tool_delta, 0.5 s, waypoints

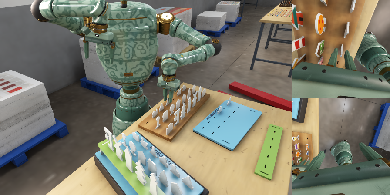R -224 315 878, -16 99 -3, -96 -15 25, 110. L 101 575 931, -1 100 1, -80 -1 59, 22. Base. Camera 627, -2 52 86, 100 3 0

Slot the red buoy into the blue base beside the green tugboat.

R500500500 L500500504500500500478 B500500500
